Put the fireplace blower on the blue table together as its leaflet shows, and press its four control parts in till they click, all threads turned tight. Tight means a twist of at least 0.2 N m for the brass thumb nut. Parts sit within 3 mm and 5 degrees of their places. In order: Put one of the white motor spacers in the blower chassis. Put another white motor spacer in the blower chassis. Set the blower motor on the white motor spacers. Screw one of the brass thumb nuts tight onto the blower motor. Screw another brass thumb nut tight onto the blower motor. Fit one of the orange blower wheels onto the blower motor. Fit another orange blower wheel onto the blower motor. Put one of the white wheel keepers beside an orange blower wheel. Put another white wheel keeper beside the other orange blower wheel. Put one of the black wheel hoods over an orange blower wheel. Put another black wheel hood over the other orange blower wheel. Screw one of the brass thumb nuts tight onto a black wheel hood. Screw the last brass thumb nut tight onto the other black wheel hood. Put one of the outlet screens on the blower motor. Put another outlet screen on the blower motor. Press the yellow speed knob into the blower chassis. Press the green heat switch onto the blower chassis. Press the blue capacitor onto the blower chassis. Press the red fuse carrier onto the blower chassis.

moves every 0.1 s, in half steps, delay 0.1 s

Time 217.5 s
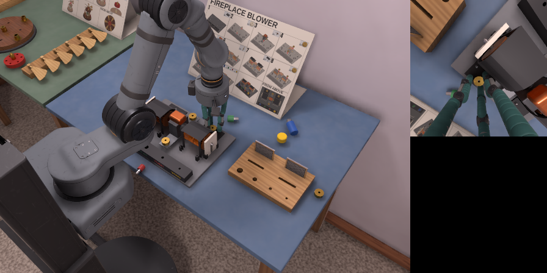C550 R495728454500600499434499425028e472605432

hold
R502502496500502500500
R502502496500504500494
R502502496500536500500
R501502498500580500500
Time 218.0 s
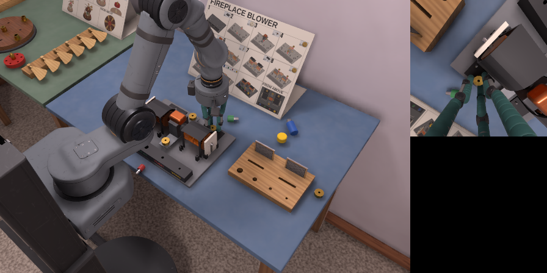C550 R495728454500600500433500426025e472605432

R501502498498606499500
R501502498498614499500
R502502496498614499500
R501502498498614499500
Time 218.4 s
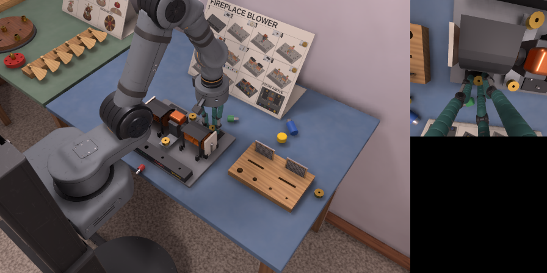C550 R495728454500600500401500487025e471605433

R501502498498614499500
R501502498498614499500
R501502498498614499500
R501502498498614499500
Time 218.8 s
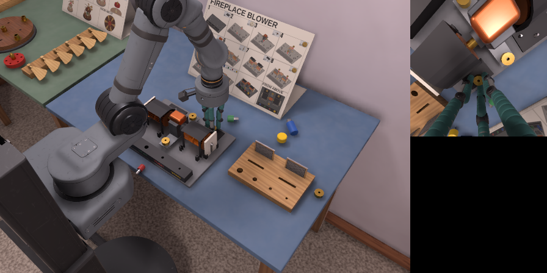C550 R495728454500600500425500566025e470606435

R501502498500614500500
R501502498498614499500
R501502498498614499500
R501502498499614497500
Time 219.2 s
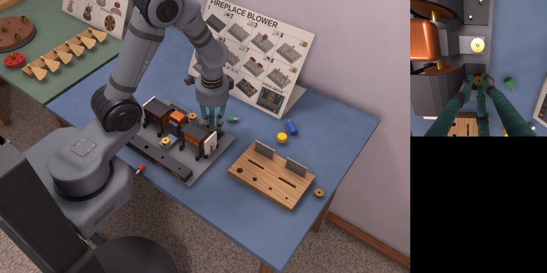C550 R495728454499600500500500600025e468606436

R501502498499614497500
R503502499498614499500
R503502499498614499500
R503502499498614499500
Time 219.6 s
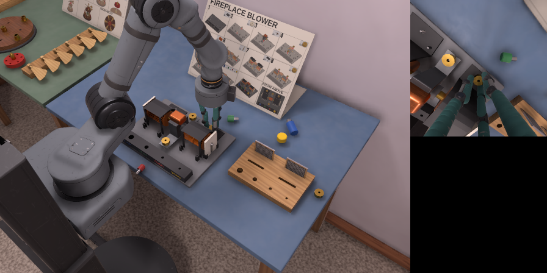C550 R495728454500600500576500565025e466607437

R503504499498614499500
R503504499498612499500
R503504499498612499500
R503504499498614499500
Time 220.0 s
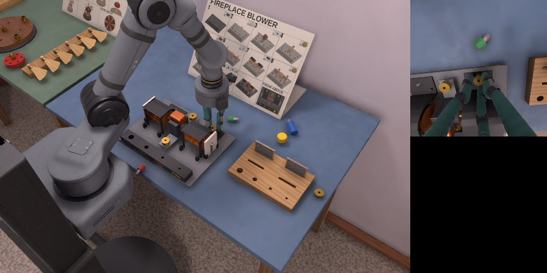C550 R495728454499600500599501486025e464608438

R503504499498614499500
R503504497498612499500
R503504497498580499500
R503504497498534499500
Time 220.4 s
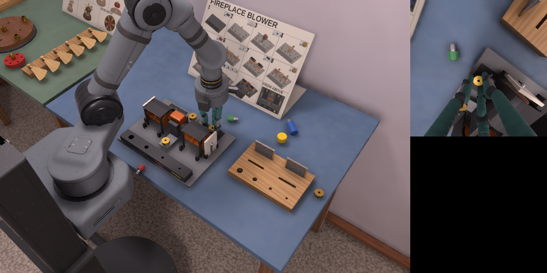C550 R495728454500600501555501416025e462609438

hold
hold
R500500500500500500500
hold
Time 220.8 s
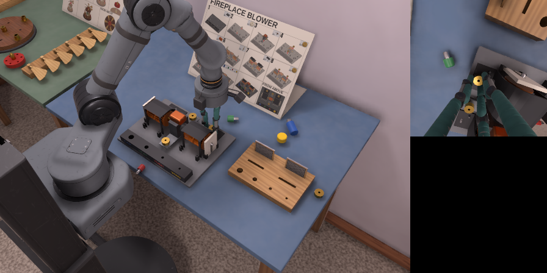C550 R495728454500600501542501409025e462610438

hold
hold
R502500501500500500510
R502500501500500500506
hold
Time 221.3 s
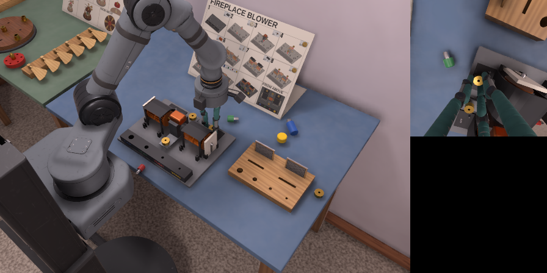C550 R495728454500600501542501409026e462609438

hold
hold
R501496498
R502494496498494499500
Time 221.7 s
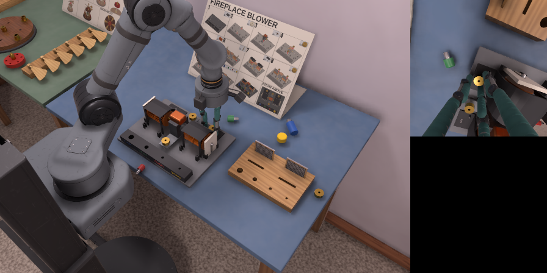C550 R495728454500600501542501409031e462610438

R501492498498454499500
R500490500499410502500
R500490500499390502500
R500492500502386501500
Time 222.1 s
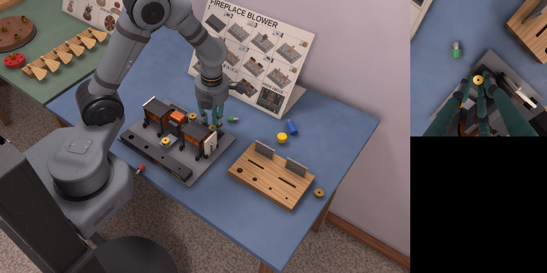C550 R495726453500600499578500437031e462608438

R500496500502384501500
R501500498502386501500
R500500500502386501500
R500500500500386500500
